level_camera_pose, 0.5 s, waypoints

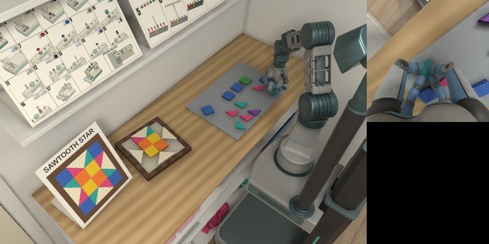R 449 1194 1247, 0 100 0, -84 0 55, 20, tips 0 -24 157, 16 0 158, 0 16 158, -23 0 158. Base. Camera 1229, 0 76 65, 100 1 0
R612799562500600500416500555020t500500500i500500500m500500500r500500500 B500500500

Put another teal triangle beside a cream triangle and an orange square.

R613799562500600500416500555000t500502500i492500498m500492497r506500498
